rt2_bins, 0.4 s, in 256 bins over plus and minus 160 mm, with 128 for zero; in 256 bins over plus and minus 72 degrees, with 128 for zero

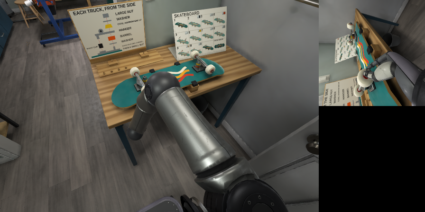R 568 -195 103, 88 -32 36, 3 -71 -71, 3, tips 14 28 105, 13 49 106, 5 37 56, -8 35 50. Base. Head -25 52. Camera 119 -33 636, 56 -26 -79, -42 -91 0

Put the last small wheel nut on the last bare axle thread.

0 132 129 127 128 129 129 255 127 128 129 128 128 128 128 128 128 128 128 128 128 128 128 128 128
